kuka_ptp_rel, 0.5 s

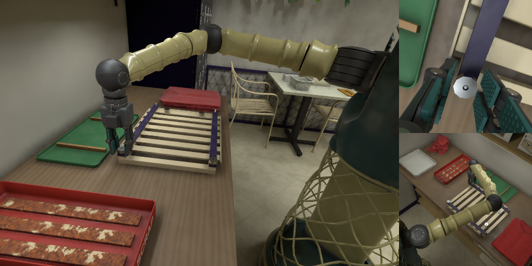R joints 104 70 67 87 95 80 151, 739 -610 64, 0 0 -100, -70 72 0, 33. Torso joints 631. Base. Camera 971 -38 457, -62 -61 -49, -73 68 8

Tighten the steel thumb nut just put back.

PTP_REL {A1 0.58, A2 -0.12, A3 -0.84, A4 -0.03, A5 0.16, A6 -0.29, A7 -53.14}
GRIP(36.4)
